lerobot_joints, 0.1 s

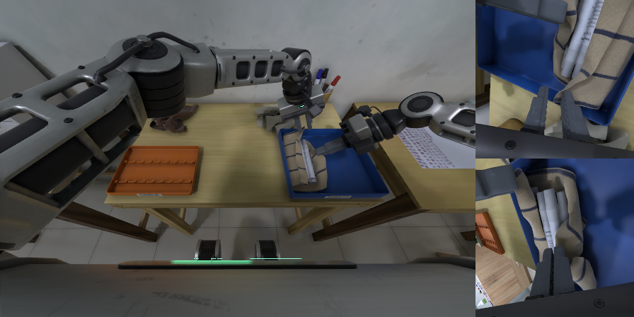R joints 60 76 -78 104 124 -60 11, 387 -246 65, 0 69 -72, 0 -72 -69, 2. L joints 87 -16 -103 46 -69 57 -123, 478 -214 77, 0 -44 -90, 0 90 -44, 18. Torso joints 330. Base. Head 0 56. Camera 111 0 441, 56 0 -83, 0 -100 0
{"right_j1.pos": 60.3, "right_j2.pos": 75.7, "right_j3.pos": -78.0, "right_j4.pos": 103.6, "right_j5.pos": 123.7, "right_j6.pos": -59.6, "right_j7.pos": 10.7, "right_grip.pos": 1, "left_j1.pos": 87.3, "left_j2.pos": -16.3, "left_j3.pos": -103.2, "left_j4.pos": 46.4, "left_j5.pos": -68.9, "left_j6.pos": 56.7, "left_j7.pos": -123.4, "left_grip.pos": 16, "t1.pos": 329.9, "forward.pos": 0.0, "left.pos": 0.0, "turn_left.pos": 0.0, "pan.pos": -0.1, "tilt.pos": 56.1}

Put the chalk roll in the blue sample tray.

{"right_j1.pos": 60.3, "right_j2.pos": 75.7, "right_j3.pos": -78.0, "right_j4.pos": 103.6, "right_j5.pos": 123.7, "right_j6.pos": -59.6, "right_j7.pos": 10.7, "right_grip.pos": 3, "left_j1.pos": 88.8, "left_j2.pos": -15.6, "left_j3.pos": -102.6, "left_j4.pos": 47.9, "left_j5.pos": -68.6, "left_j6.pos": 57.5, "left_j7.pos": -122.4, "left_grip.pos": 16, "t1.pos": 329.9, "forward.pos": 0.0, "left.pos": 0.0, "turn_left.pos": 0.0, "pan.pos": -0.2, "tilt.pos": 56.0}
